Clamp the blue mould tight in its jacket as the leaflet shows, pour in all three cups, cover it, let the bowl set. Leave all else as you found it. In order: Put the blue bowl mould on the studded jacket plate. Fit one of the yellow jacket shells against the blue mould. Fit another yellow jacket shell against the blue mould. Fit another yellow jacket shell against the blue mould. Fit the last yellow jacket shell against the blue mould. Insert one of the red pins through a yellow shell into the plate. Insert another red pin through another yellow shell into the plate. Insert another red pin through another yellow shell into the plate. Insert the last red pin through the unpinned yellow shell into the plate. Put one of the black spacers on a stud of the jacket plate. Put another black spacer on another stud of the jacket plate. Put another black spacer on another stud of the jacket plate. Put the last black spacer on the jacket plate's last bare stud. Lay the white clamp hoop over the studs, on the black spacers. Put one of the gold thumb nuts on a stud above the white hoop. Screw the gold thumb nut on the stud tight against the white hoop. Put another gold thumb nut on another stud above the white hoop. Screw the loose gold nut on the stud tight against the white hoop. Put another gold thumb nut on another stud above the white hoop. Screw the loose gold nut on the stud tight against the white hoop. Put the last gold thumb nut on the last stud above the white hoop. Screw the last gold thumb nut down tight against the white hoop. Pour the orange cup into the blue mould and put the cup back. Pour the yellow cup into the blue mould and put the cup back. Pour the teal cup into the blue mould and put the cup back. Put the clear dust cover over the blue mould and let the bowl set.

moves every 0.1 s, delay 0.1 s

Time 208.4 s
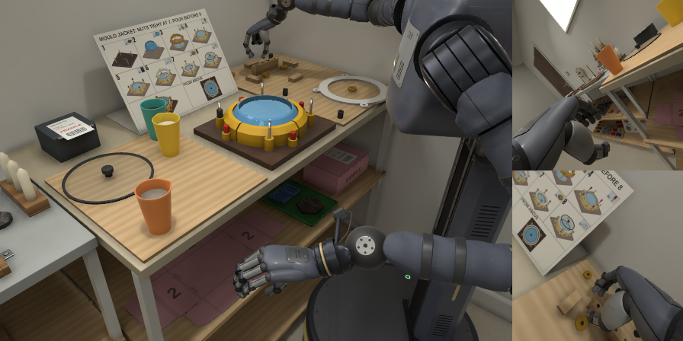C535 R498625619500600500407500537030t515524624i523570625m506570625r490540566l479539560e598582589 L497656379450586501586550498044t515482624i521424625m504423625r488423621l473422609e616612350

R512504545501519500500
R512504545501519500500
R511504545501519500500
R511504545501519499500
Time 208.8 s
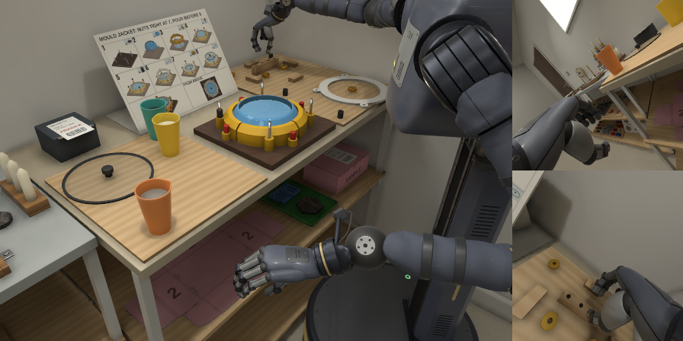C535 R505627641500600499424500565030t515524624i523570625m506570625r490540566l479539560e594583589 L497656379450586501586550498044t515482624i521424625m504423625r488423621l473422609e616612350

R511504545501519499500
R511504545501519500500
R511504542501518500500
R508503534501514500500
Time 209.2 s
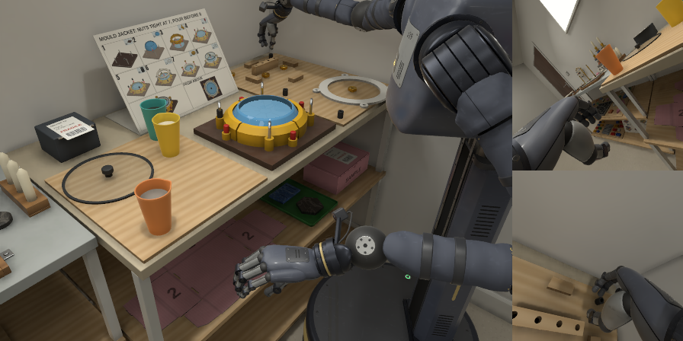C535 R510629661500600499446500584030t515524624i523570625m506570625r490540566l479539560e583585588 L497656379450587501586550498044t515482624i521424625m504423625r488423621l473422609e616612350

R505501524501510500500
R503500513501506499500
hold
hold
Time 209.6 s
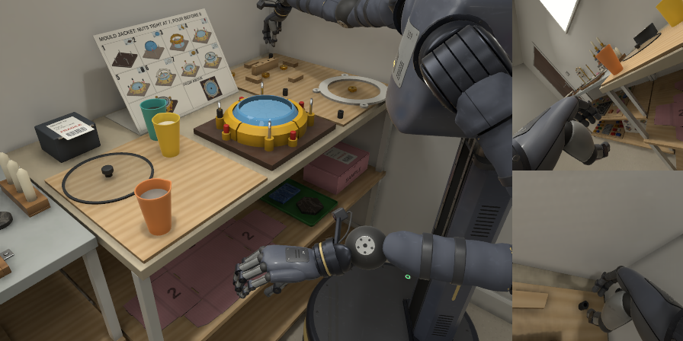C535 R513630672500600499461500592030t515524624i523570625m506570625r490540566l479539560e571581586 L497656379450587501586550498044t515482624i521424625m504423625r488423621l473422609e616612350

hold
hold
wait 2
R500508500
R500516501
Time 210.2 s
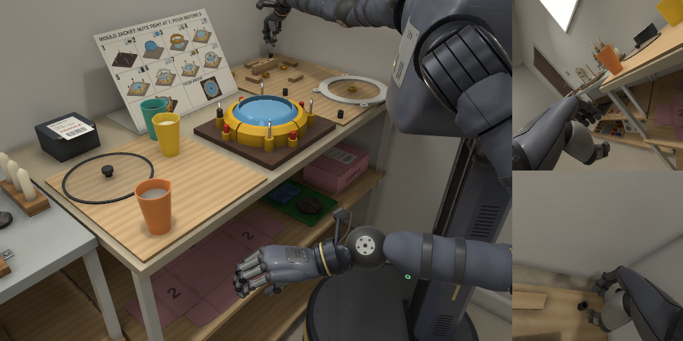C535 R513630672500600500461500592030t515524624i523570625m506570625r490540566l479539560e571581586 L497656379450587501586550498044t515482624i521424625m504423625r488423621l473422609e616612350

R500522501
R500523500t500503500i500497500m500496500
R500520499t500504500i500496500m500495500
R500514500m500495500
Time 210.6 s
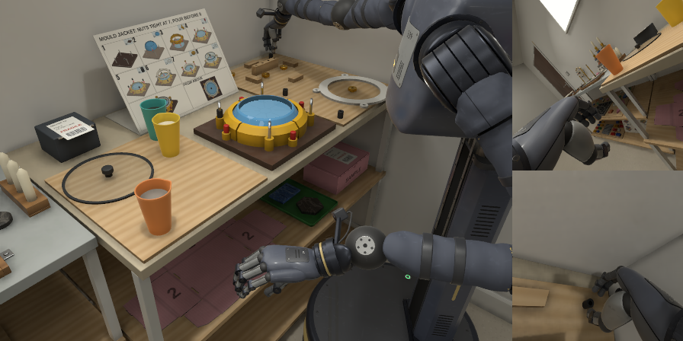C535 R513639673500600500461500592029t515525624i523569625m506569625r490540566l479539560e568583585 L497656379450587501586550498044t515482624i521424625m504423625r488423621l473422609e616612350

R500507500t500503500i500496500m500495500
Rt500503500i500496500m500495500
Ri500496500m500495500
Rt500503500i500496500m500495500
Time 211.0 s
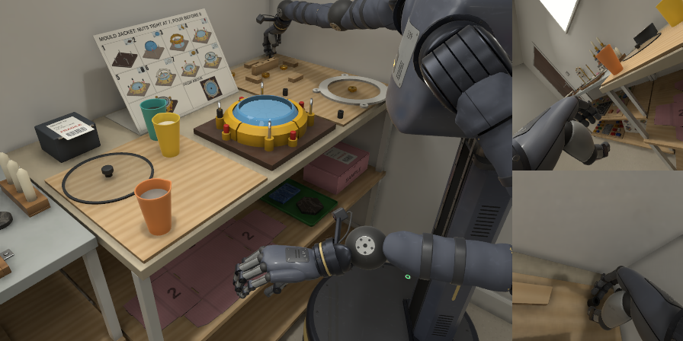C535 R513643672500600500461500592019t515529624i523564625m506562625r490540566l479539560e566583584 L497656379450587501586550498044t515482624i521424625m504423625r488423621l473422609e616612350

Rt500503500i500496500m500495500
Rt500501500i500496500m500497500
Rt500499500i500496500m500500499
Ri500496500
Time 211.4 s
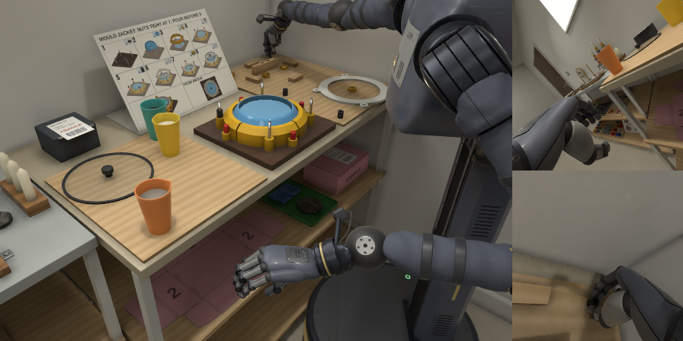C535 R513643673500600500461500592014t515530624i523559625m506558626r490540566l479539560e566583584 L497656379450587501586550498044t515482624i521424625m504423625r488423621l473422609e616612350

Ri500495500
Rt500501500i500498500
Rt501506499i500499499m500498499r500500499l500500499
Rt501508498m500497499r500500497l500500497
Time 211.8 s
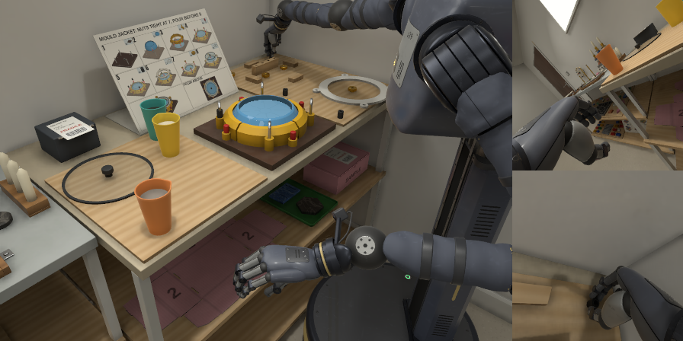C535 R513643673500600500461500592013t515529624i524555626m506558625r490540566l479539560e566583584 L497656379450587501586550498044t515482624i521424625m504423625r488423621l473422609e616612350

Ri499499499
Rt500507498i499497499m500496499r500500497l501500497
Rt500507498i499496498m499495498r500500497l501501497
Rt500508498i499495498r500500497
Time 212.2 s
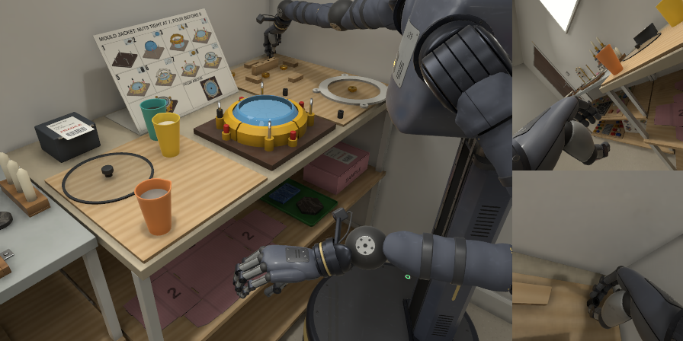C535 R513643673500600500461500592011t515532624i523556625m507558625r490540563l479539557e566583584 L497656379450587501586550498044t515482624i521424625m504423625r488423621l473422609e616612350

Ri499496499r500500497l500500498
R500498500r500500497l500500498
R500489500l500500498
R500479498
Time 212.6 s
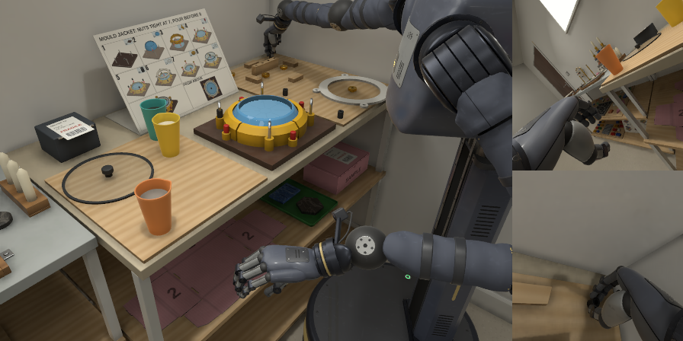C535 R513642673500600500461500592010t515532624i523555625m506558625r491540559l479539554e566583584 L497656379450587501586550498044t515482624i521424625m504423625r488423621l473422609e616612350

R500477488500499501500r499501498l500501499
R499479478500497501500
R498482470499496500500t501510498i499495499m500494498l500501499
R496486460499496500500t501511497i499495498r500502499l500501499e540497507
